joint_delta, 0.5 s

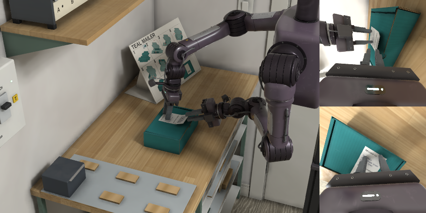R joints 76 10 -97 64 -66 -11 104, 564 -6 85, 14 10 -99, 62 -79 0, 35. L joints -5 -1 -61 91 71 -16 -91, 458 -1 105, 92 16 -36, -35 -6 -93, 13. Torso joints 849. Base. Camera -167 1568 1199, 37 -76 -53, -90 -43 -1

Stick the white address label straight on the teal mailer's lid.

R506533515576477480539501 L401644611745441383440500
